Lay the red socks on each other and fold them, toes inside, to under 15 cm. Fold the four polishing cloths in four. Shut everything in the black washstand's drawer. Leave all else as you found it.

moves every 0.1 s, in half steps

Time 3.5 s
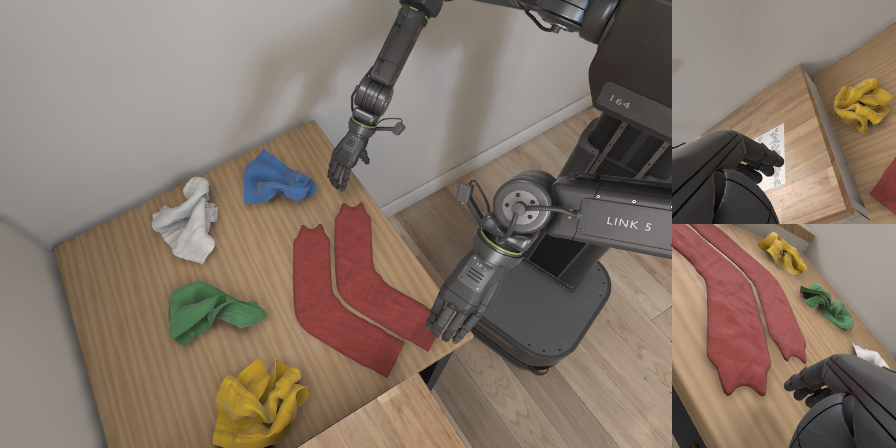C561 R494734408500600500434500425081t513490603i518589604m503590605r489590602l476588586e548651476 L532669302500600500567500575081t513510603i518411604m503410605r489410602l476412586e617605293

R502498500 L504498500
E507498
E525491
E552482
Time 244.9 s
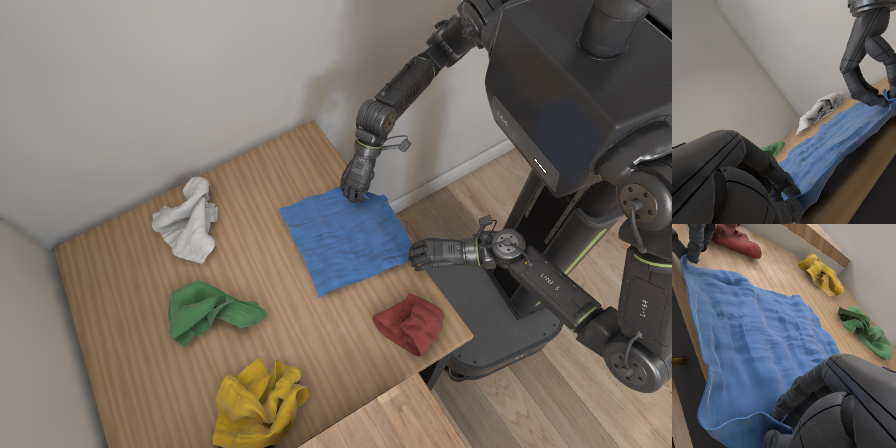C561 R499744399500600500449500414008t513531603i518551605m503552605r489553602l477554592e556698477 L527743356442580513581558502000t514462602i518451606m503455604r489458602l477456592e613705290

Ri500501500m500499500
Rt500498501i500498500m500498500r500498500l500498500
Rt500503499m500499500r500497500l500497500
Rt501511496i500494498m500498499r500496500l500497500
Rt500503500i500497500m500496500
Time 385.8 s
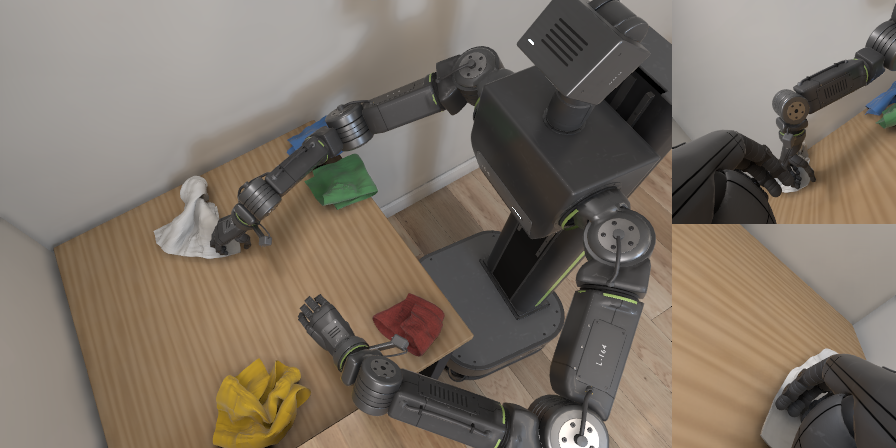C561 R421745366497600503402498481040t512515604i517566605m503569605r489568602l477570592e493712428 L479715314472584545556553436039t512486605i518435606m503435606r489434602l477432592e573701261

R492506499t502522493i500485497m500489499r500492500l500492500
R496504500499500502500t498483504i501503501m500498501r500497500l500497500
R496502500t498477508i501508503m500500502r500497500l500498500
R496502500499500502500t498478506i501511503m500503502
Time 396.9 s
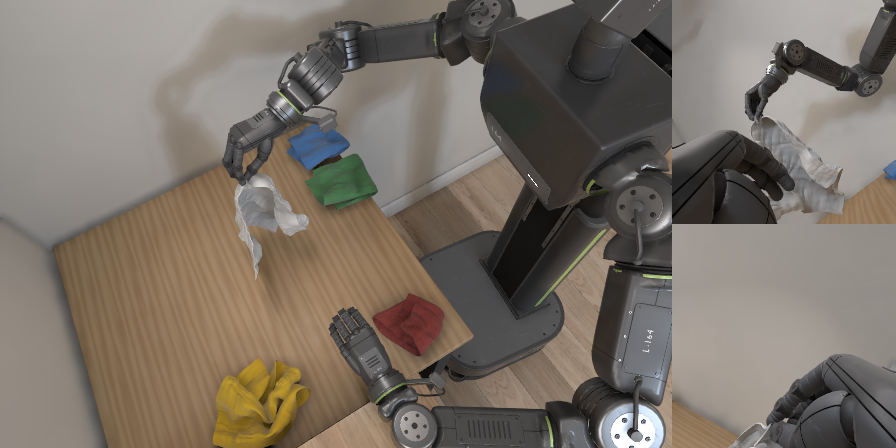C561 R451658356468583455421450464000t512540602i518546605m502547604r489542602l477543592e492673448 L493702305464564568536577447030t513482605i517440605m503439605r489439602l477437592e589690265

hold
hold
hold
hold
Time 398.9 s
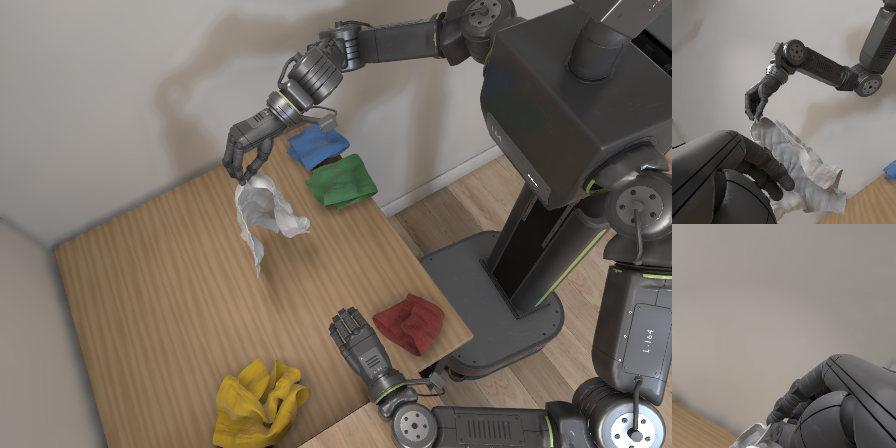C561 R451658356468583455421450464000t512540602i518546605m502547604r489542602l477543592e492673448 L493702305464564568536577447030t513482605i517440605m503439605r489439602l477437592e589690265

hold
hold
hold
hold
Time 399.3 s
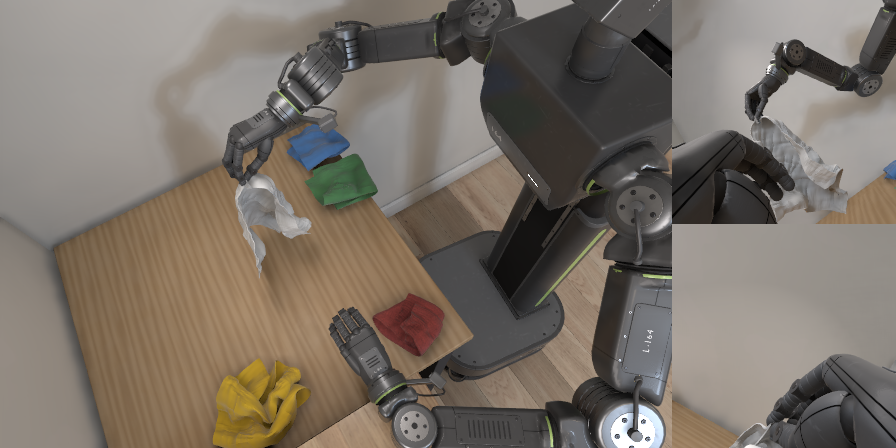C561 R451658356468583455421450464000t512540602i518546605m502547604r489542602l477543592e492673448 L493702305464564568536577447030t513482605i517440605m503439605r489439602l477437592e589690265

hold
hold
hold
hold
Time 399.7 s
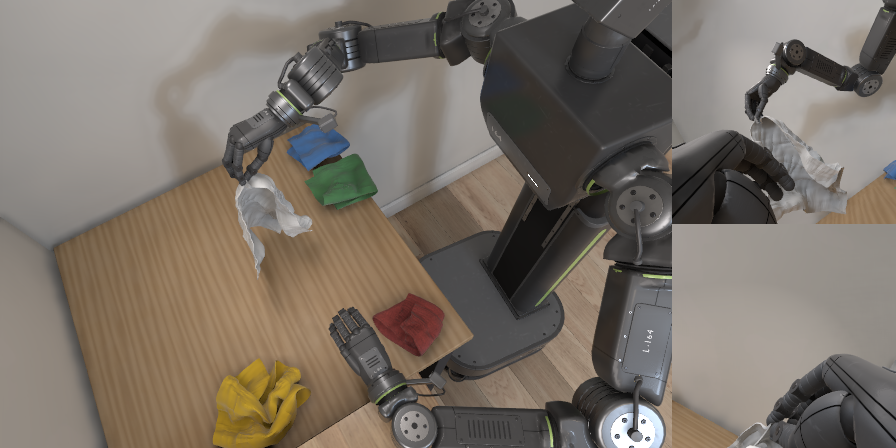C561 R451658356468583455421450464000t512540602i518546605m502547604r489542602l477543592e492673448 L493702305464564568536577447030t513482605i517440605m503439605r489439602l477437592e589690265

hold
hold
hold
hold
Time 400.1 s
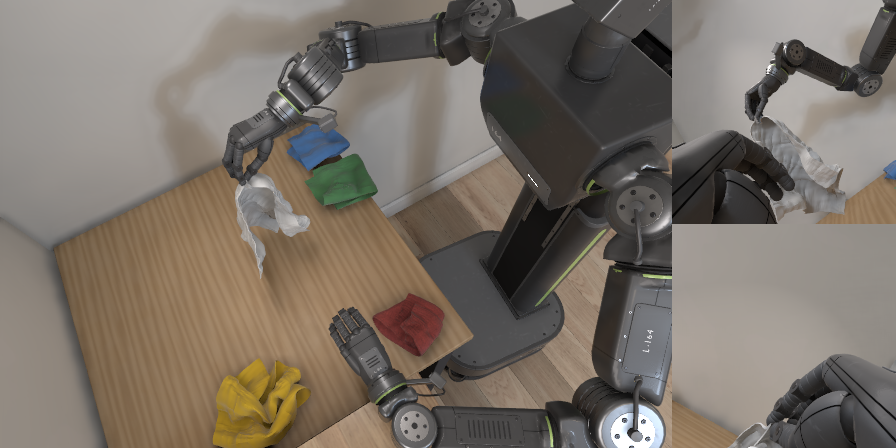C561 R451658356468583455421450464000t512540602i518546605m502547604r489542602l477543592e492673448 L493702305464564568536577447030t513482605i517440605m503439605r489439602l477437592e589690265

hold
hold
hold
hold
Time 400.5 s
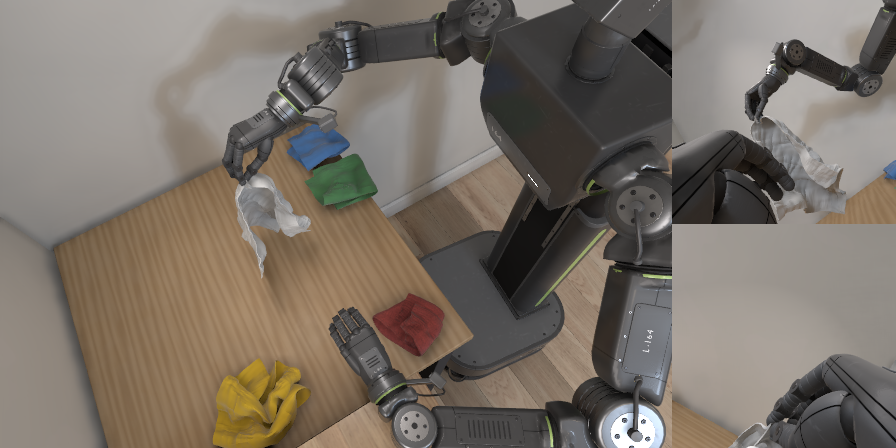C561 R451658356468583455421450464000t512540602i518546605m502547604r489542602l477543592e492673448 L493702305464564568536577447030t513482605i517440605m503439605r489439602l477437592e589690265

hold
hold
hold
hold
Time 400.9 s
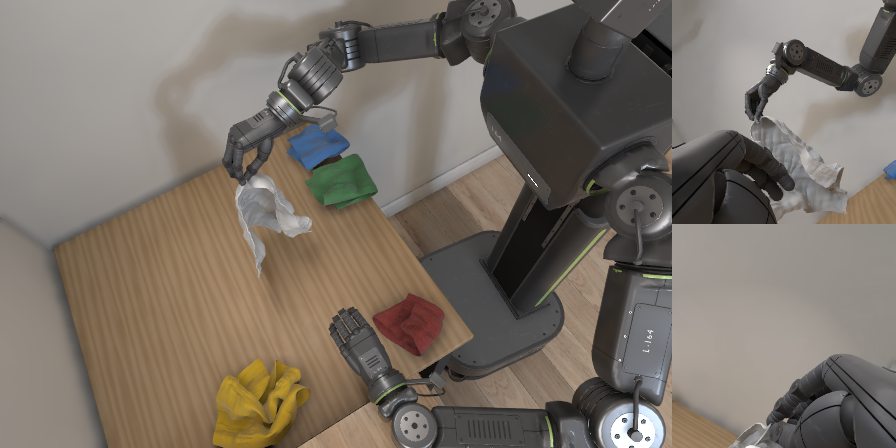C561 R451658356468583455421450464000t512540602i518546605m502547604r489542602l477543592e492673448 L493702305464564568536577447030t513482605i517440605m503439605r489439602l477437592e589690265

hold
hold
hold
L486496507505494489500
L469494511509490478500
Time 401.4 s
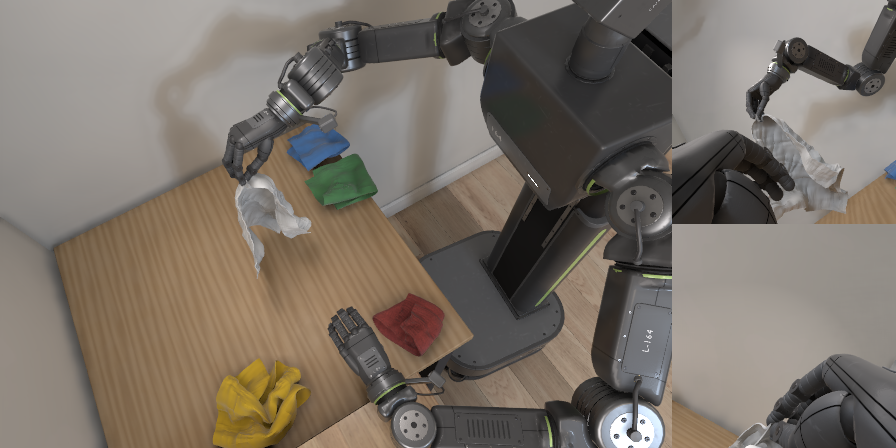C561 R451658356468583455421450464000t512540602i518546605m502547604r489542602l477543592e492673448 L492702306465564568539577449030t513482605i517440605m503439605r489439602l477437592e588690265

L456494517513486469500
L452494517516484466500
L449492518517482464500
L450492516517482464500
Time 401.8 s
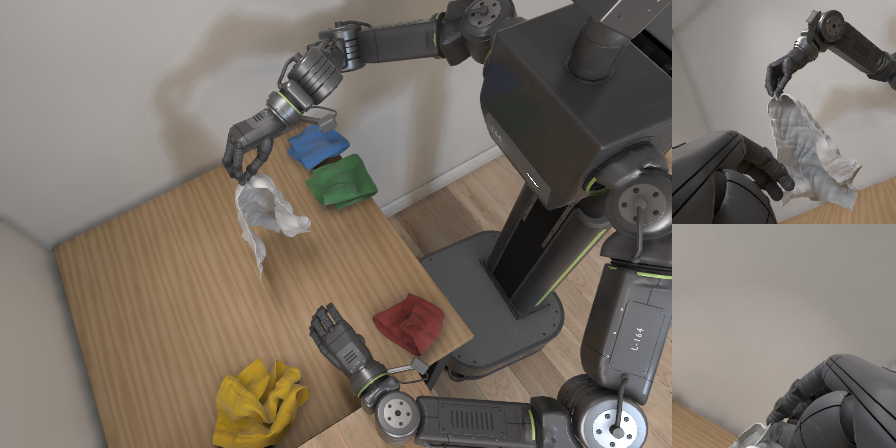C561 R451658356468583455421450464000t512540602i518546605m502547604r489542602l477543592e492673448 L484701308471564571557572459030t513482605i517440605m503439605r489439602l477437592e583689266

L450492516517482464500
L449492518516482466500
L449492518516482466500
L449492518516482466500
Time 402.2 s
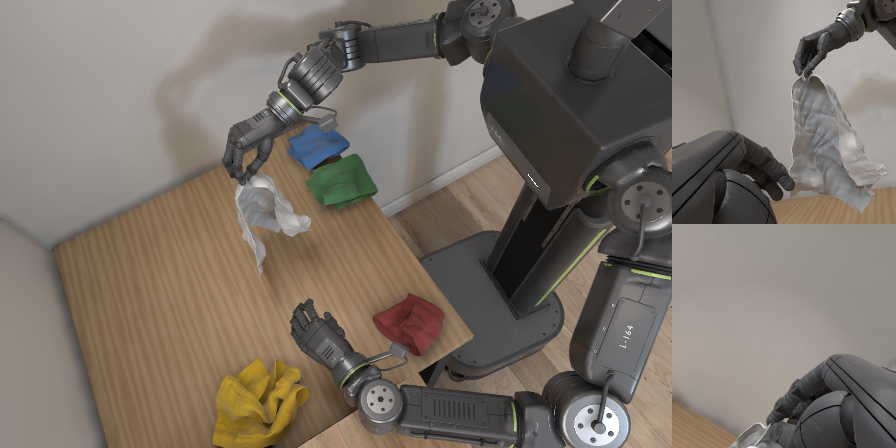C561 R451658356468583455421450464000t512540602i518546605m502547604r489542602l477543592e492673448 L476700311477562575573562472030t513482605i517440605m503439605r489439602l477437592e577687267

L450492516515482465500
L450492516515482463500
L450492516515482463500e454468507
L450492516517480464500e454466507
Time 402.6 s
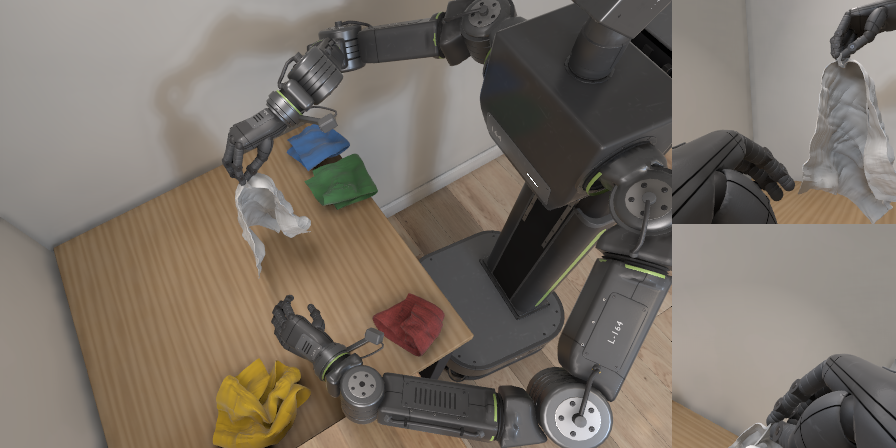C561 R451658356468583455421450464000t512540602i518546605m502547604r489542602l477543592e492673448 L468699314482559578586548484030t513482605i517440605m503439605r489439602l477437592e570684268

L450492516516480466500
L452492517516482466500
R504498502 L452492517516482466500
L452492517516482466500
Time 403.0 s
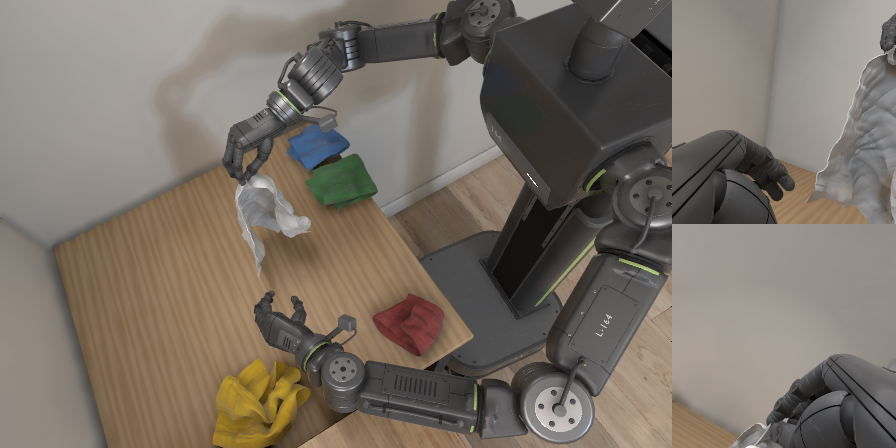C561 R451658356468583455421450464000t512540602i518546605m502547604r489542602l477543592e492673448 L460698316485555582595531497030t513482605i517440605m503439605r489439602l477437592e563678269

L450492516514482465500
L453494515514482465500
L467494512
L482496506506492485500
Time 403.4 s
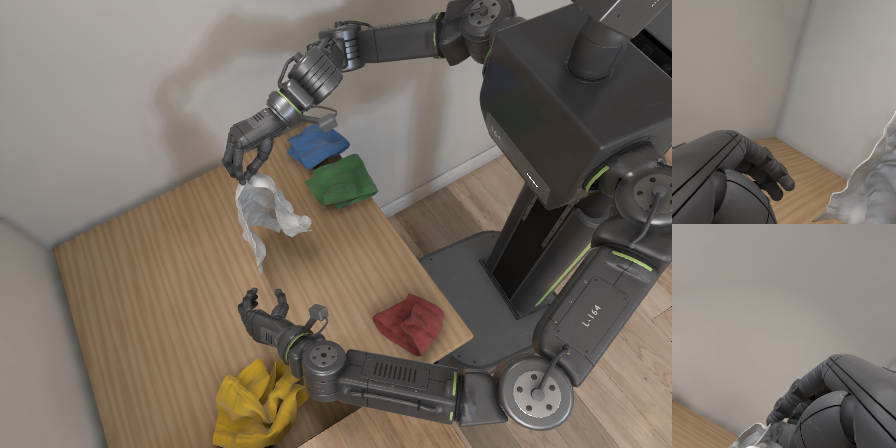C561 R451658356468583455421450464000t512540602i518546605m502547604r489542602l477543592e492673448 L453698319487551585599514506030t513482605i517440605m503439605r489439602l477437592e556674272

L495496502502496494500
hold
hold
hold
L484508534
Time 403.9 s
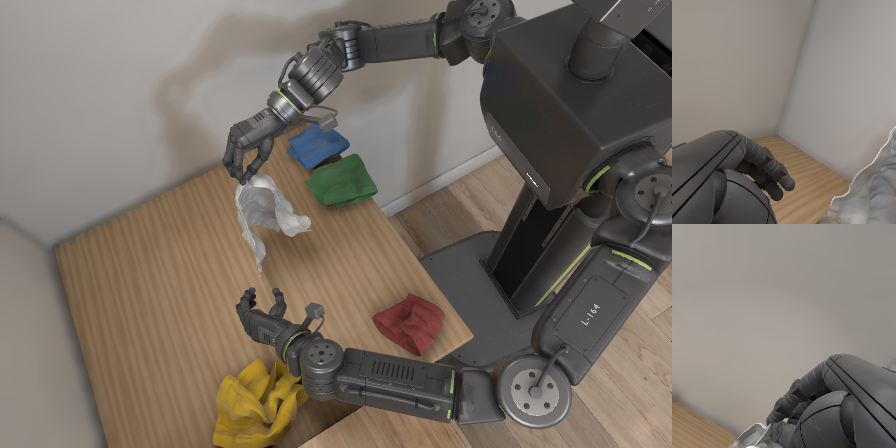C561 R451658356468583455421450464000t512540602i518546605m502547604r489542602l477543592e492673449 L452697319487551585599512508030t513482605i517440605m503439605r489439602l477437592e555673273

L468516562
L465526579e453510550
L474530578
L484532571
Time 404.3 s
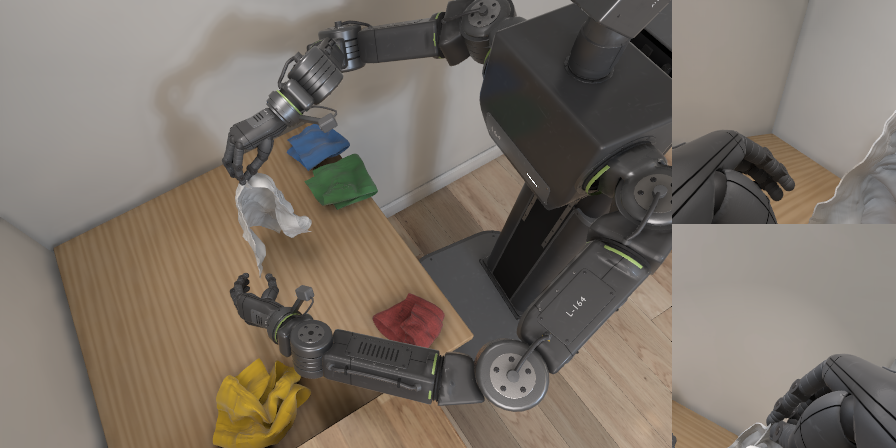C561 R451658356468583455421450464000t512540602i518546605m502547604r489542602l477543592e492673448 L447701329487551585599512508030t513482605i517440605m503439605r489439602l477437592e549674279

L490530561
L495522543
hold
L502504512
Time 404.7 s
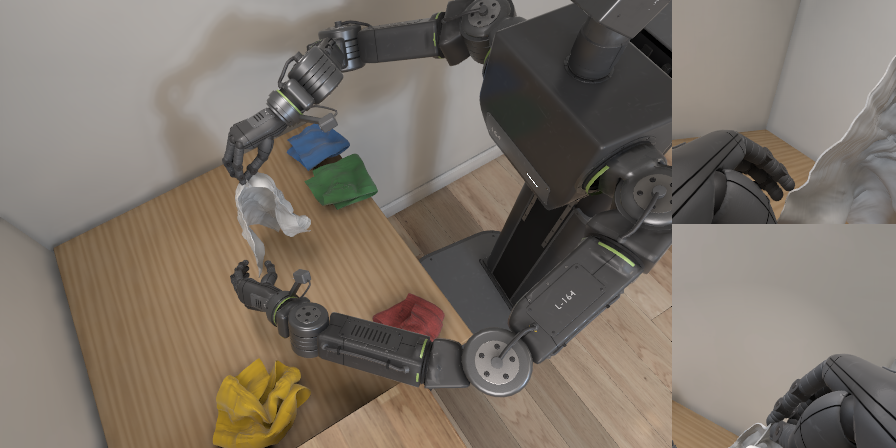C561 R451658356468583455421450464000t512540602i518546605m502547604r489542602l477543592e492673448 L446705336487551585599512508030t513482605i517440605m503439605r489439602l477437592e546676283

Lt500498500i500502500m500503500r500503500l500503500
Lt500494499m500502500
Lt500498500m500502500l500502500
Lt500498500r500503500l500503500
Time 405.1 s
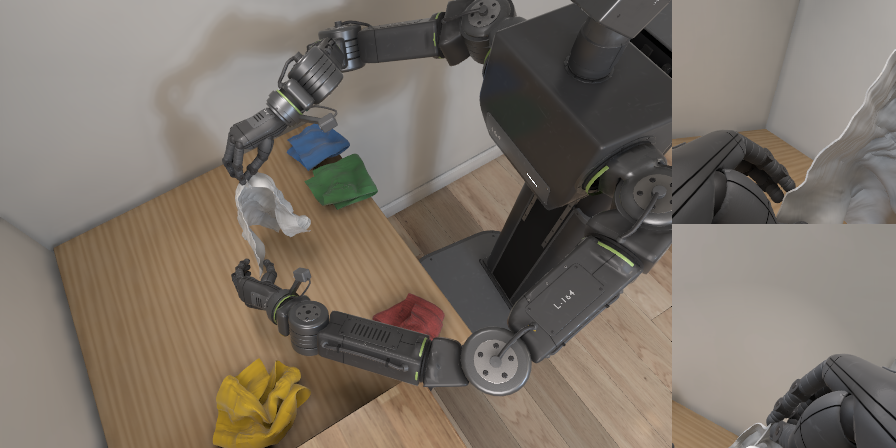C561 R451658356468583455421450464000t512540602i518546605m502547604r489542602l477543592e492673448 L446705337487551585599512508024t513478604i517441605m503441605r489441602l477440592e546676283

Lt500493498i500504499m500503499r500505500l500505500
Lt500499500i500501500m500501500r500503500l500503500
Lt500492498i500504499m500503499r500504500l500504500
Lt500502501i500500501m500502500r500499500l500499500
Lt500497500i500502500m500501500r500502500l500503500
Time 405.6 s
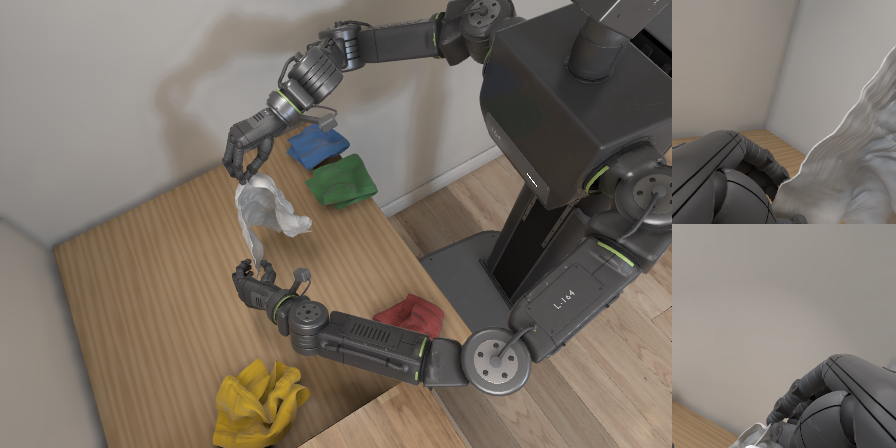C561 R451658356468583455421450464000t512540602i518546605m502547604r489542602l477543592e492673448 L446705337487551585599513508017t513474604i517444605m503444605r489446602l476444592e546676283

Lt501493498i500504499m500502499r500502500
Lt500502500i500501500m500501500r500501500l500501500
Lt500496499i500503500m500502500r500503500l501503500
Lt499505502i500499501m500500501r500499500l501499500
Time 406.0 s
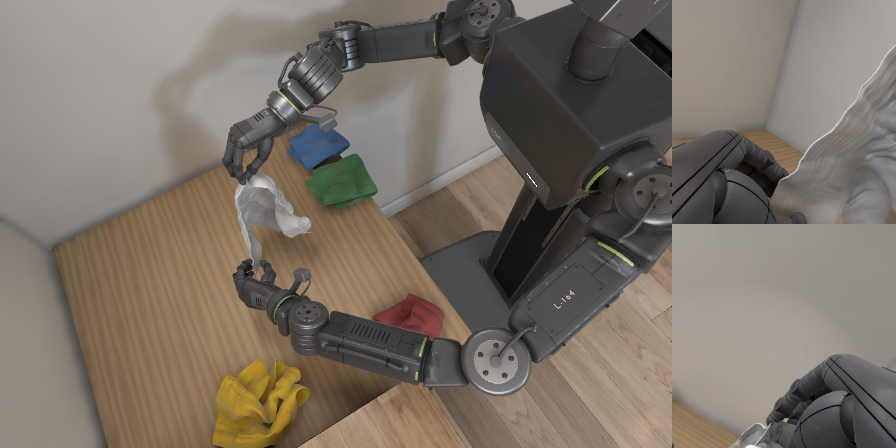C561 R451658356468583455421450464000t512540602i518546605m502547604r489542602l477543592e492673448 L446705337487551585599513508012t513471603i517447605m503446605r489448602l477447592e546676283

Lt500499500i500501500r500502500l500502500
Lt501492497i500505498m500503499r500503500l500502500
Lt500499500i500503500m500504500r500501500l500501500
Lt500497500i500502500m500501500r500502500l500502500
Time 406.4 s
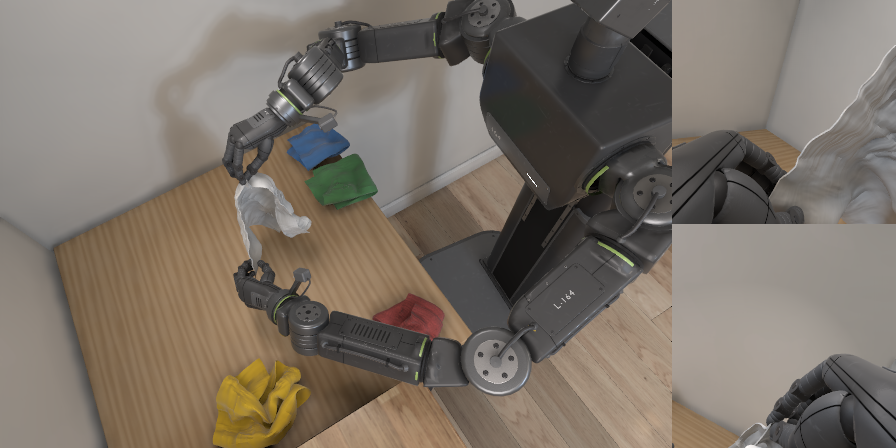C561 R451658356468583455421450464000t512540602i518546605m502547604r489542602l477543592e492673448 L446705337487551585599513508007t513468603i517450605m503448605r489450602l477448592e546676283

Lt500493498i500503499m500501499
Lt502483493i500509496m500504498r500503500l500503500
Li500509497
Lt501488495
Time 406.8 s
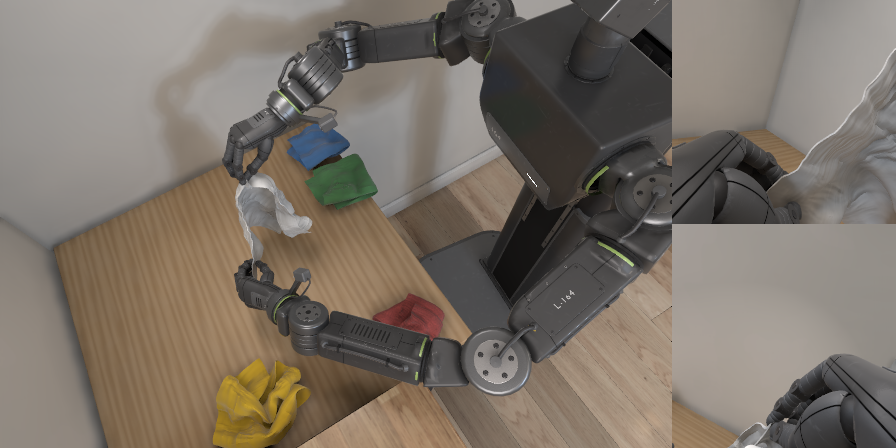C561 R451658356468583455421450464000t512540602i518546605m502547604r489542602l477543592e492673448 L446705337487551585599513508000t513464602i518452604m503451603r489452602l477451592e546676283

Li499507498
Li499508497m501502500r500501500l500501500
Lt502488495i499509497r500502500
Ll500502500
hold
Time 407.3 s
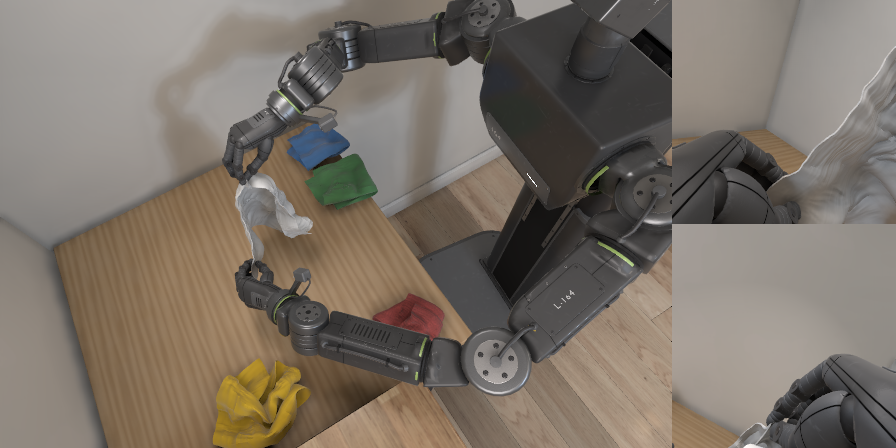C561 R451658356468583455421450464000t512540602i518546605m502547604r489542602l477543592e492673448 L446705337487551585599513508000t513463602i517451605m504452604r489454602l477452592e546676283

Lt502487494m500503499r500501500
Li500510496
hold
hold
